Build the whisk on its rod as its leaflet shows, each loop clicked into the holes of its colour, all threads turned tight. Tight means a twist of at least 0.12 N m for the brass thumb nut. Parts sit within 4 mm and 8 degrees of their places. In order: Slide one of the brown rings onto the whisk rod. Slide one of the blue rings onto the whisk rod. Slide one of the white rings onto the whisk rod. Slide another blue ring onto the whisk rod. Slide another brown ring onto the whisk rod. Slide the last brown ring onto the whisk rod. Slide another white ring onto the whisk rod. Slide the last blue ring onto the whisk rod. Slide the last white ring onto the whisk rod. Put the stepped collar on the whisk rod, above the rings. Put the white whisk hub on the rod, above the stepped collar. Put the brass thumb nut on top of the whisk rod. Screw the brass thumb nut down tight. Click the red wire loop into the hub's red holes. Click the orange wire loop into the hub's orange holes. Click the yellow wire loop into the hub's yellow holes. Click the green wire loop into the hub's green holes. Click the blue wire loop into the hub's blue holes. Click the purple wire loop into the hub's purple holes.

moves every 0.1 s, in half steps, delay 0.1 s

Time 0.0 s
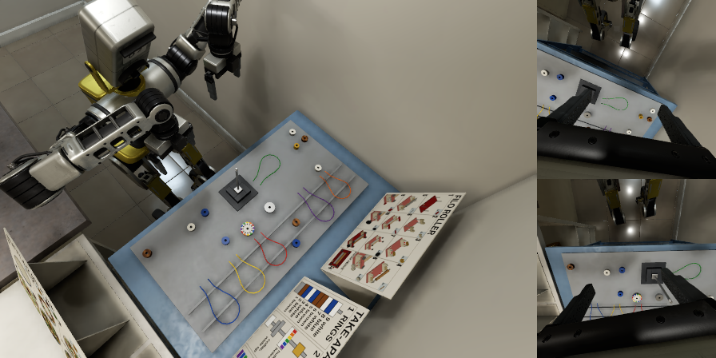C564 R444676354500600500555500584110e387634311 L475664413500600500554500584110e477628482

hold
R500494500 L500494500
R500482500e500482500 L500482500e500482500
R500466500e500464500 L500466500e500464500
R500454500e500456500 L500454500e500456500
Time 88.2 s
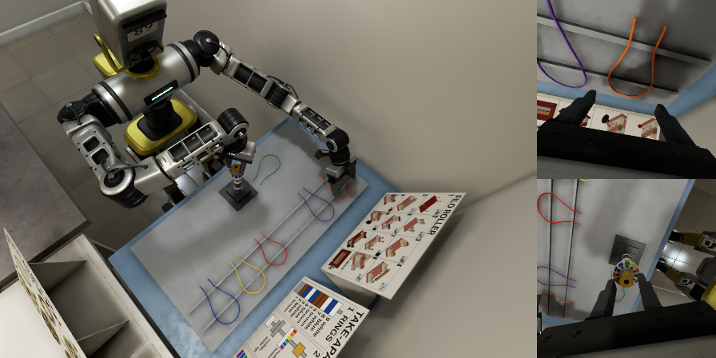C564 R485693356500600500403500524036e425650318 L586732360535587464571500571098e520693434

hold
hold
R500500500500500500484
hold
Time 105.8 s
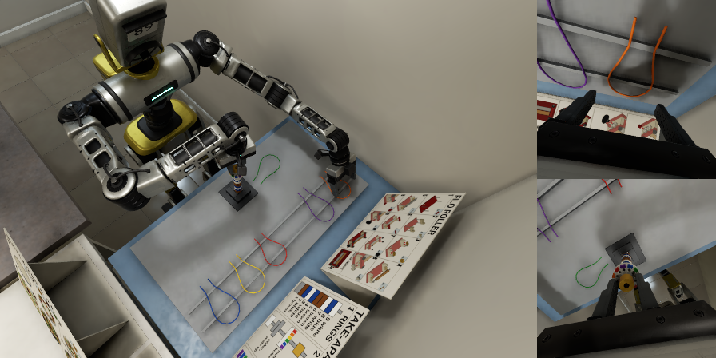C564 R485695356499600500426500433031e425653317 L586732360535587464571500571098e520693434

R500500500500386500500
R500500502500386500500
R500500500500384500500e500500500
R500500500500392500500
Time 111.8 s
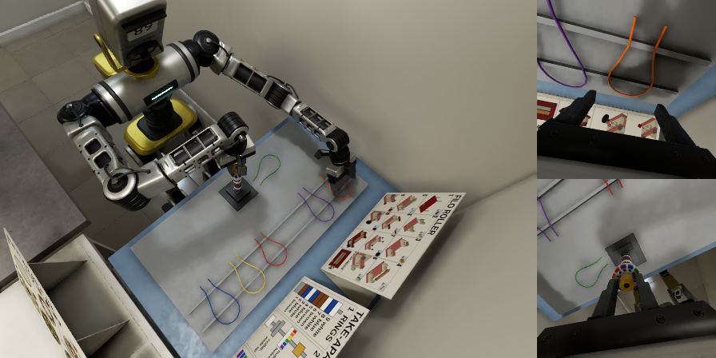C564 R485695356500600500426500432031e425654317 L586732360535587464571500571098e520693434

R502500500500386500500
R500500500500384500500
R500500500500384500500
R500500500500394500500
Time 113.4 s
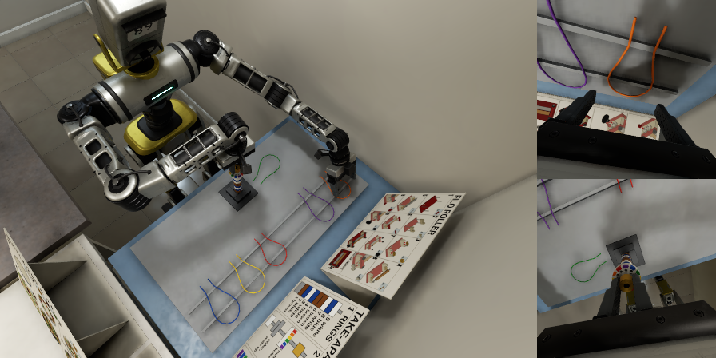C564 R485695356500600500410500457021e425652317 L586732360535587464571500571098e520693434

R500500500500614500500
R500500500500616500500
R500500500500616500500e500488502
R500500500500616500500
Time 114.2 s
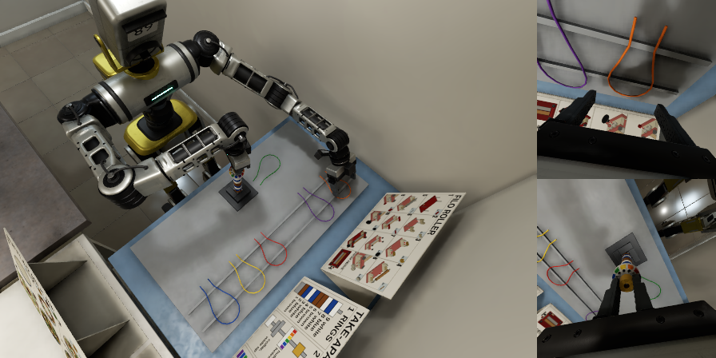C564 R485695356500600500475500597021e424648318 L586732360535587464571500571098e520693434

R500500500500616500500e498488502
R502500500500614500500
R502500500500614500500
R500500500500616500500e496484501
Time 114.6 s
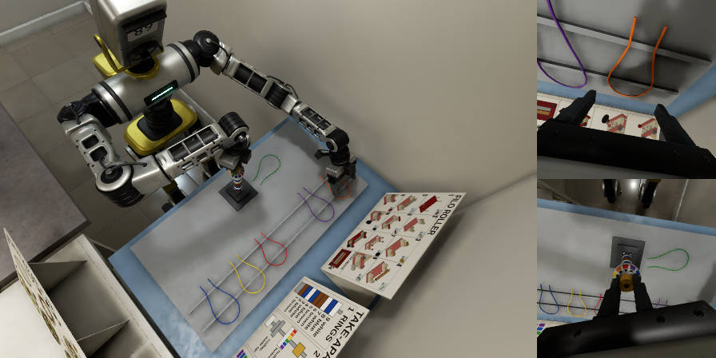C564 R485695356499600500559500581021e424646318 L586732360535587464571500571098e520693434

R500500500500616500500
R500500498498614500500
R500500498498614500500e495482503
R500500500500616500500
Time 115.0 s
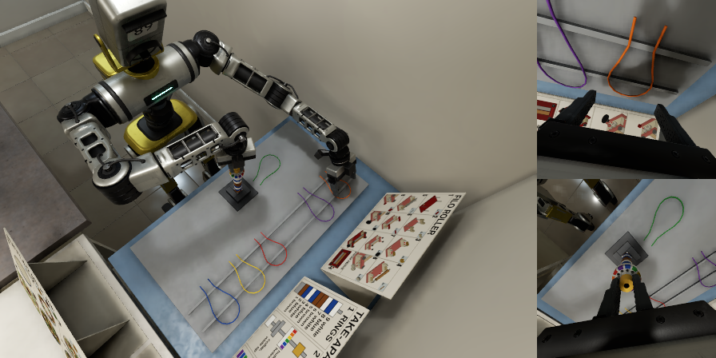C564 R485695356499600500600501506021e423642319 L586732360535587464571500571098e520693434

R500500500500616500500
R500500500500606500500e497480506
R500500500498566500500
hold
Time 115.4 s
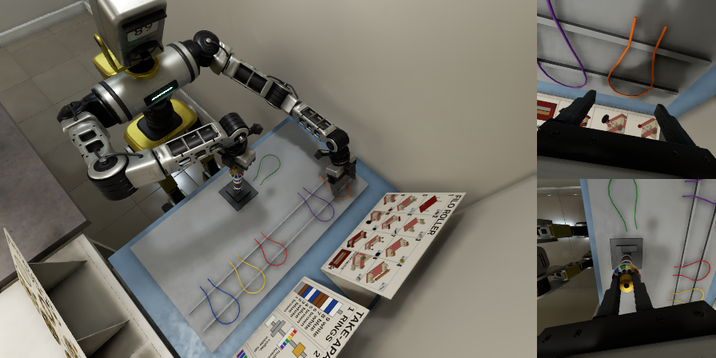C564 R485695356499600500579500438021e423639320 L586732360535587464571500571098e520693434

R500500500500504500500
hold
hold
R500500500500450500510
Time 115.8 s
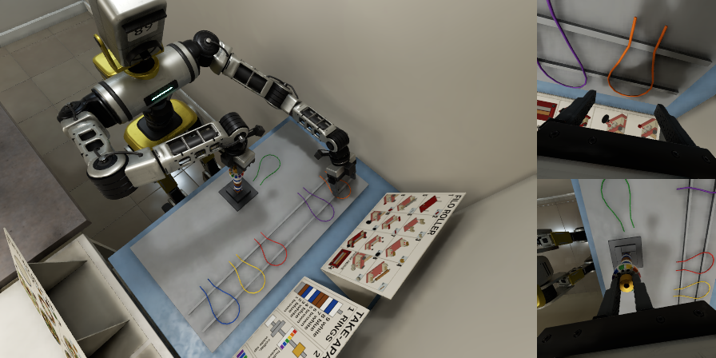C564 R485695356499600500577500437021e423639320 L586732360535587464571500571098e520693434

R500500500500400500500
R500500498500386498500
R500500500500386500500e501514496
R500500500500386500500
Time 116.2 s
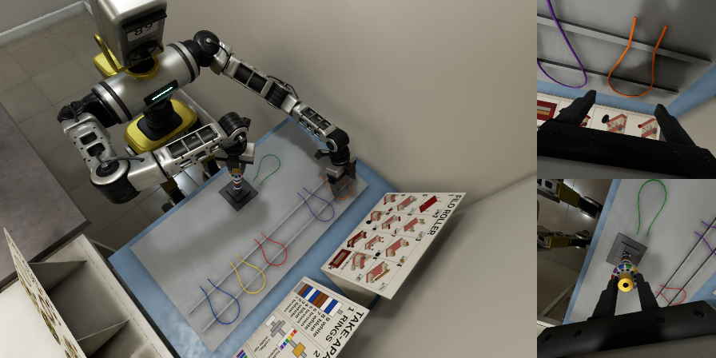C564 R485695356500600500599500513031e423643318 L586732360535587464571500571098e520693434

R500500500500384500500
R500500500500384500500e501512496
R500500500500386502500
R500500500500386502500
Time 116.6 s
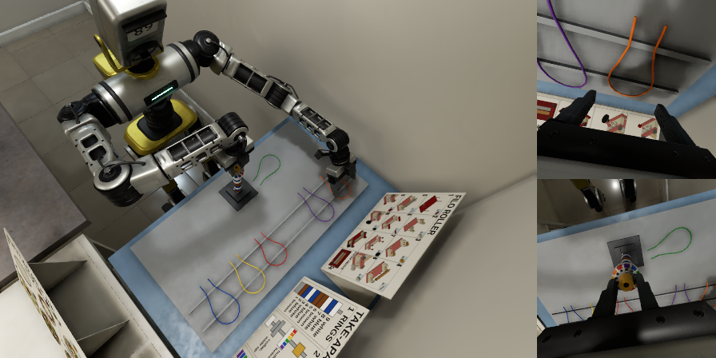C564 R485695356500600500553500585031e424646318 L586732360535586464571500571098e520693434

R500502500500384500500
R500500500500384500500e500508498
R500500500500386500500
R500500500500386500500
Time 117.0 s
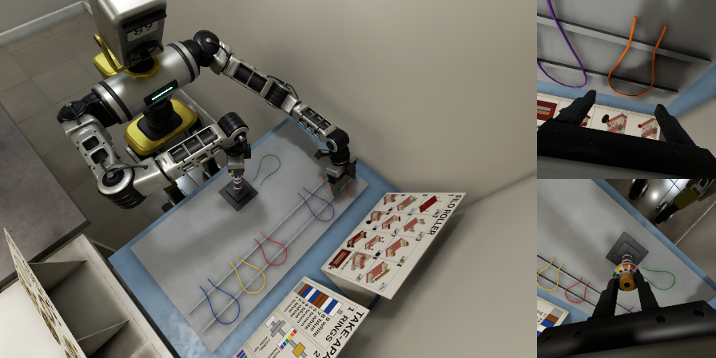C564 R485695356500600500468500595031e424649317 L586732360535587464571500571098e520693434

R500500500500384500500
R500500500500384500500e502506500
R500500502500386502500
R500500500500386500500
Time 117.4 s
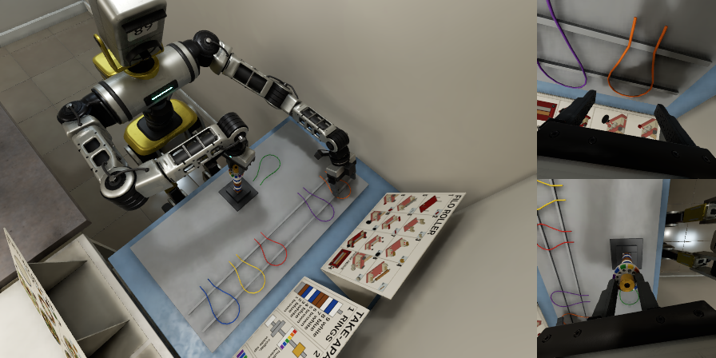C564 R485695356500600500407500536031e425651317 L586732360535587464571500571098e520693434

R500500500500384500500
R500500500500384500500e500502500
R500500500500386500500
R500500500500386500500
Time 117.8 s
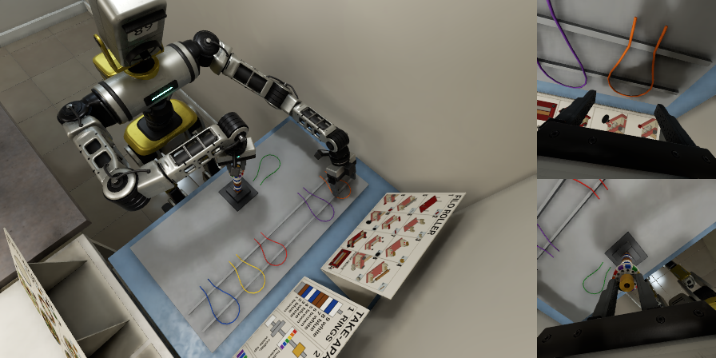C564 R485695356500600500413500450031e425653317 L586732360535587464571500571098e520693434

R500500500500384500500
R500500500500384500500e502506500
R500500500500386500500
R500502500500386500500
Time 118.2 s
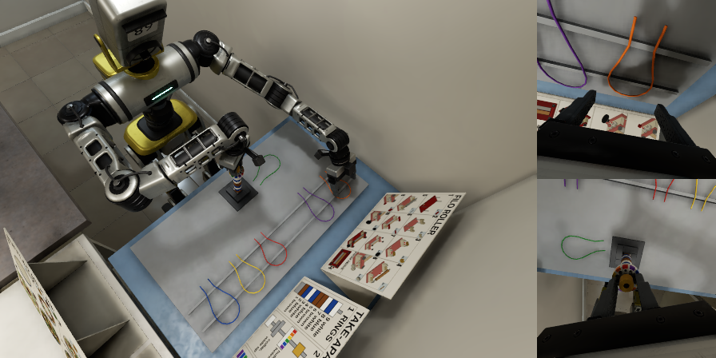C564 R485695356500600500483500401031e426655317 L586732360535586464571500571098e520693434

R500500500500392500500e500502500
R500500500500434500500
R500500500500478500500
hold
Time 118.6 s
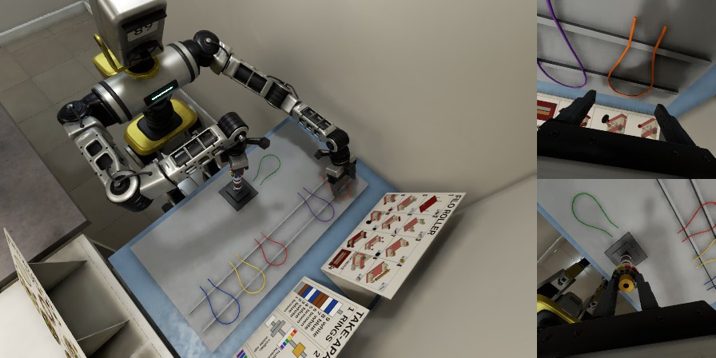C564 R485695356500600500534500406031e426655317 L586732360535587464571500571098e520693434

hold
R500500500500500500483
hold
hold
hold
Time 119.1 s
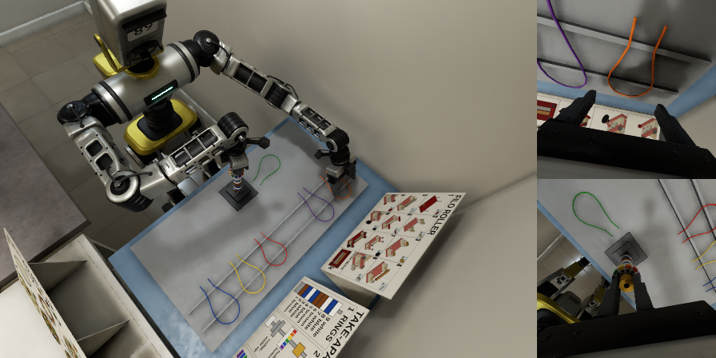C564 R485695356500600500535500406021e426655317 L586732360535587464571500571098e520693434

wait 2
R500500500500546500500
R500500500500592500500
R500500500500606500504e498492500
R500500500500606500500
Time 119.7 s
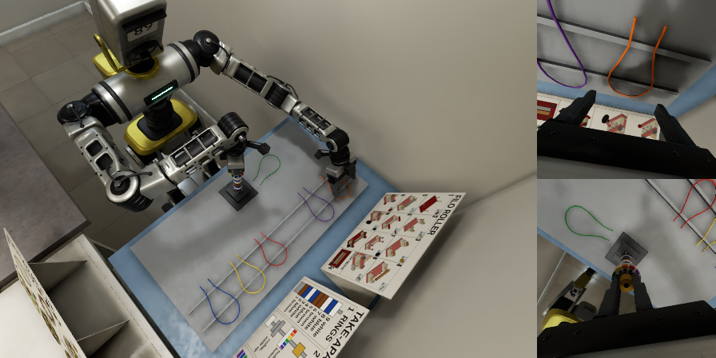C564 R485695356500600500491500400021e426655317 L586732360535587464571500571098e520693434

R500500500500606500500
R500500500500606500500
R500500500500608500500e496486499
R500500500500608500500
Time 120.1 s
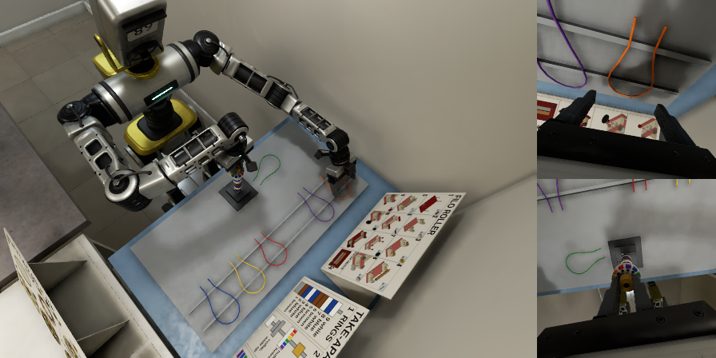C564 R485695356500600500421500439021e425653317 L586732360535587464571500571098e520693434

R500500500500606500500
R500500500498606500500
R500500500500608500500
R500500498500608500500e496488499
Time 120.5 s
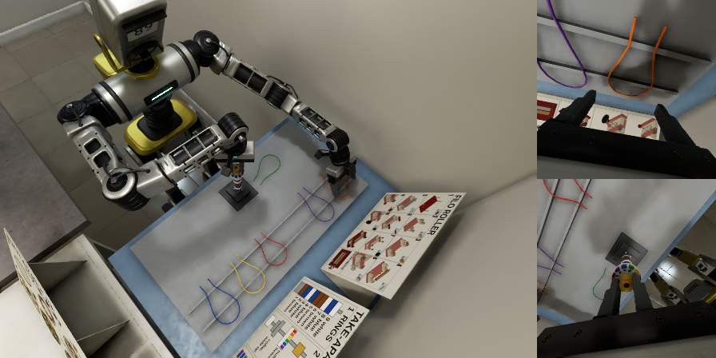C564 R485695356500600500401500516021e425652317 L586732360535587464571500571098e520693434

R500500498500606500500
R500500500500606500500
R500500500500608500500
R500500500500608500500e498486502
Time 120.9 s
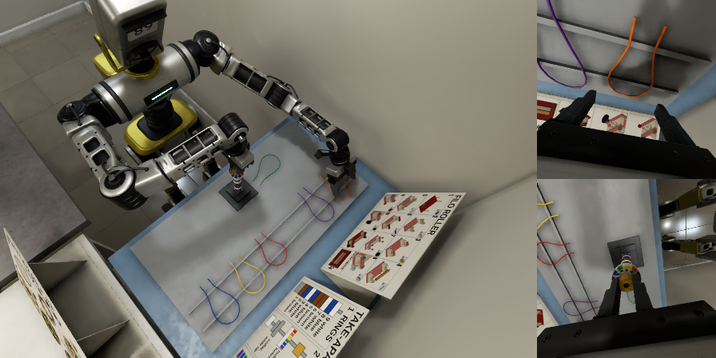C564 R485695356500600500445500583021e425650317 L586732360535587464571500571098e520693434

R500500500500606500500
R500500500500606500500
R500500500498608500500
R500500500498608500500e499482504
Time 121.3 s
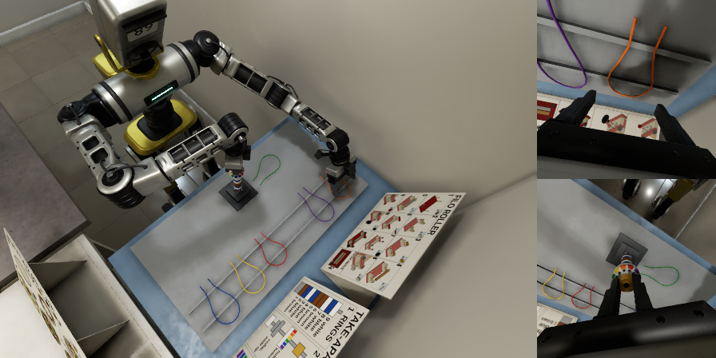C564 R485695356500600500523500597021e424648318 L586732360535587464571500571098e520693434

R500500498500606500500
R500500498500606500500
R500500500500608500500
R500500500500608500500e497482504
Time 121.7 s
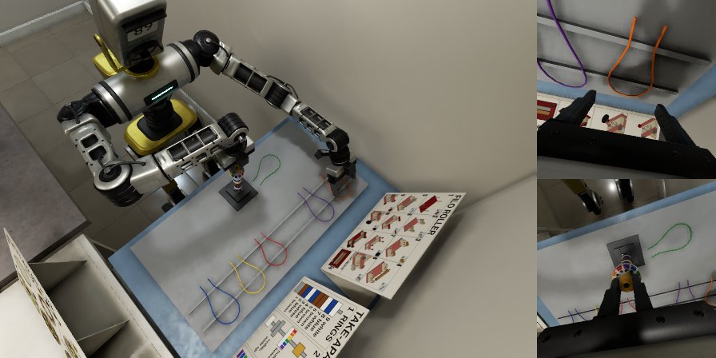C564 R485695356500600500587500549021e424645318 L586732360535587464571500571098e520693434

R500500500500606500500
R500500500498606500500
R500500500498606500500
R500500500500600500500e497482506
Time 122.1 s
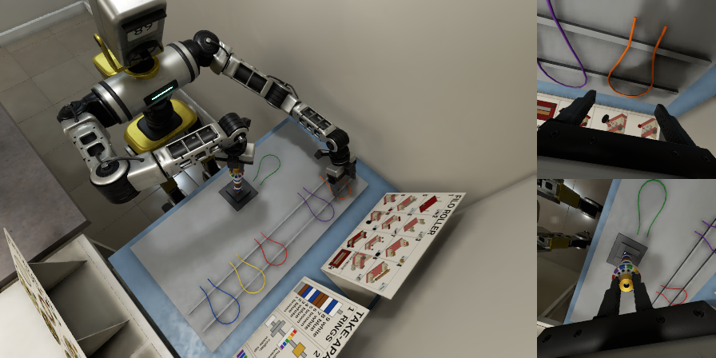C564 R485695356500600500595500470021e423641319 L586732360535587464571500571098e520693434

R500500500500562500500
hold
R500500500500502500500
hold
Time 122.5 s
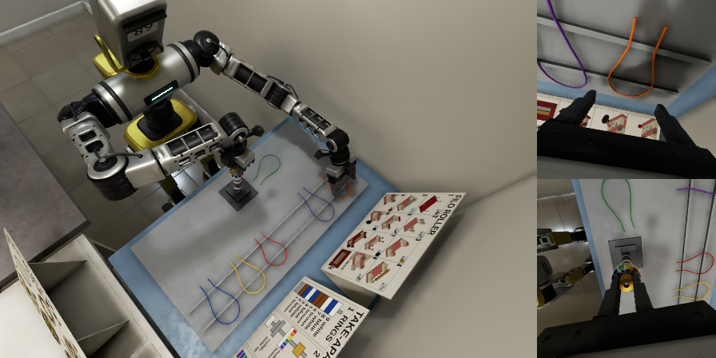C564 R485696356500600500578500437021e423639319 L586732360535587464571500571098e520693434

R500500500500492500510
R500500500500452500500
R500500500500408500500
R500500500500388500500e503514496
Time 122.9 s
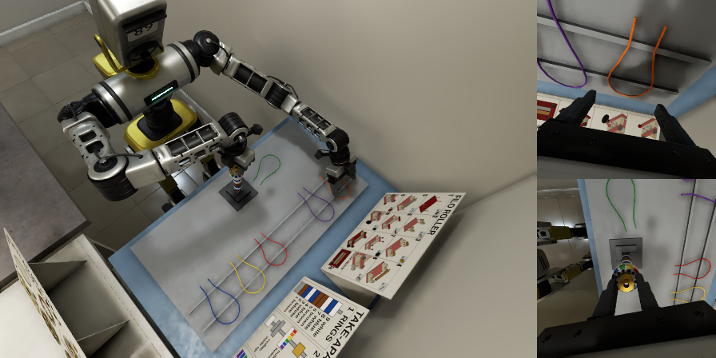C564 R485695356500600500591500459031e423642319 L586732360535587464571500571098e520693434

R500500498500384500500
R500500500500384500500
R500500500500386502500
R500500500500386502500e506510501
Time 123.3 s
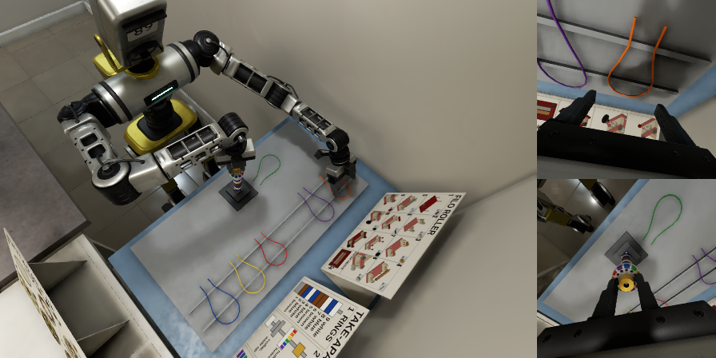C564 R485695356500600500590500544031e424645318 L586732360535587464571500571098e520693434

R500500500500384500500
R500500500502384500500
R500500500500386500500e502510498
R500500500500386500500
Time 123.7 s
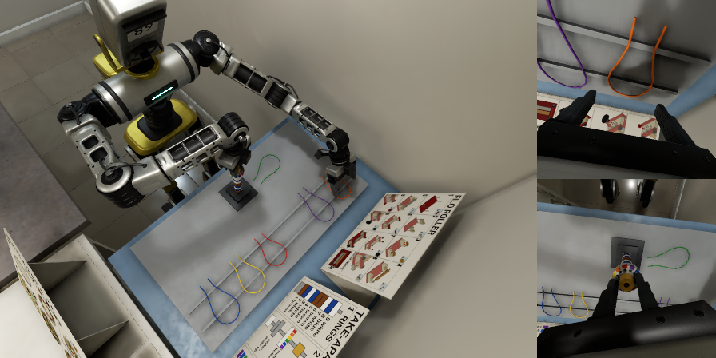C564 R485695356500600500523500597031e424648317 L586732360535587464571500571098e520693434

R500500500500384500500 L500500500
R500502500500384500500e504510501
R500500500500386500500
R500500500500386500500
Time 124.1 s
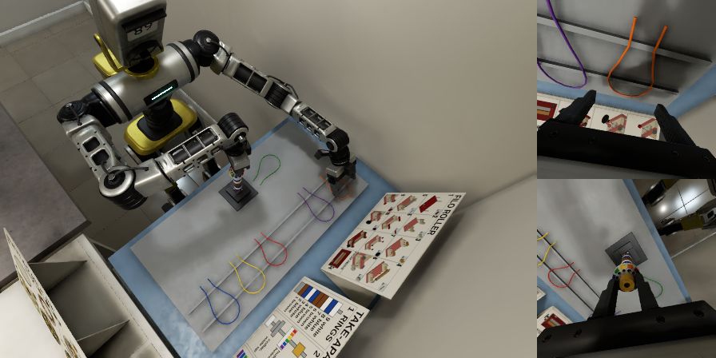C564 R485696356500600500439500579031e425650317 L586732360535587464571500571098e520693433

R500500500500384500500e502506500
R500500500500384500500
R500500500500394500500
R500500500500434500500
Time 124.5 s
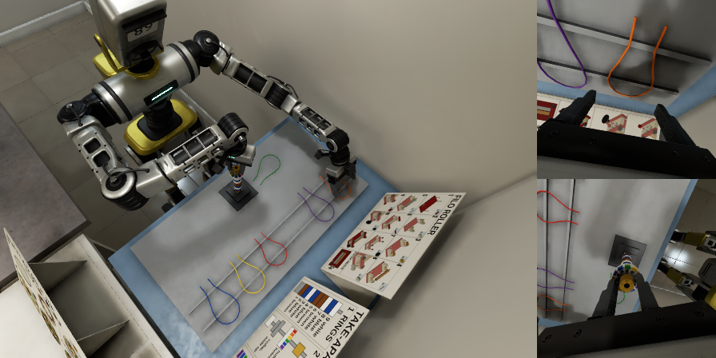C564 R485695356500600500400500504031e425653317 L586732360535587464571500571098e520693433

hold
R500500500500496500500
hold
hold
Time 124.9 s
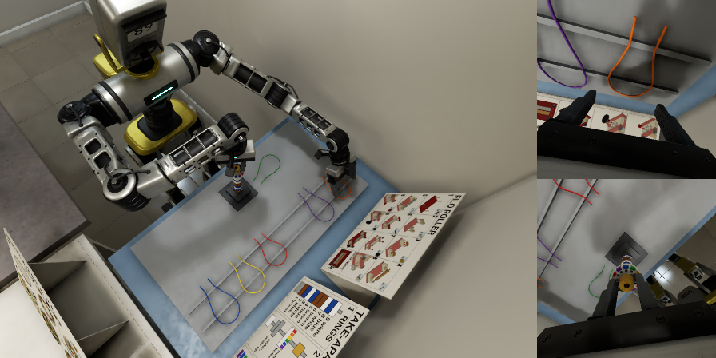C564 R485695356500600500401500484031e425653317 L586732360535587464571500571098e520693433

R500500500500502500484
hold
hold
hold
R500500500500500500494
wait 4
R500500500500544500500
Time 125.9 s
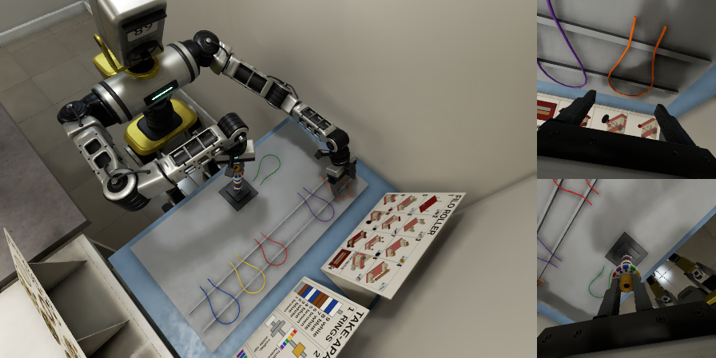C564 R485695356500600500401500485021e425653317 L586732360535587464571500571098e520693434

R500500500500588500500e496488499
R500500500500602500500
R500500500500604500500
R500500500500604500500
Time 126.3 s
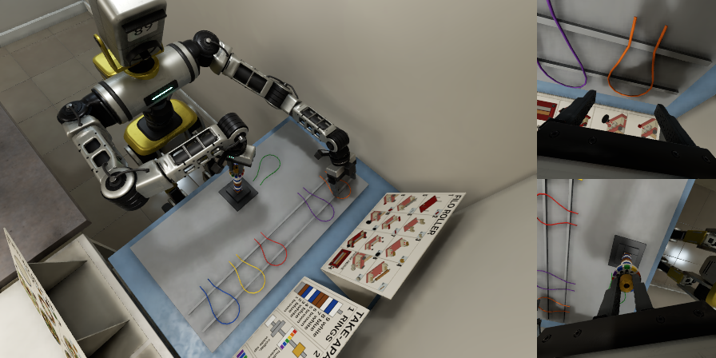C564 R485695356500600500411500546021e425651317 L586732360535587464571500571098e520693433

R500500500500604500500e500488502
R502500500500604500500
R502500500500604500500
R500500500498604500500
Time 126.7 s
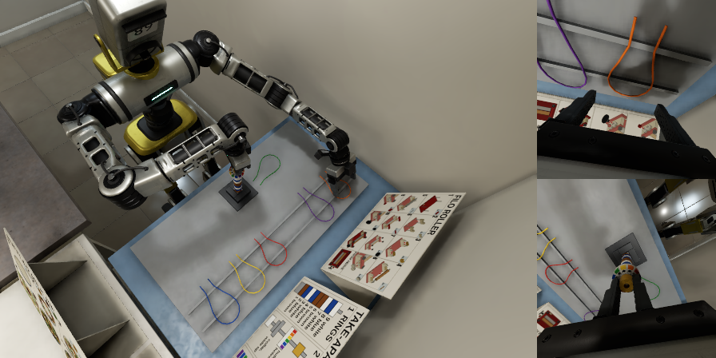C564 R485695356500600500471500596021e424649317 L586732360535587464571500571098e520693433

R500500500498604500500e498486502
R500500500500604500500
R500500498500604500500
R500500498500604500500e496484501
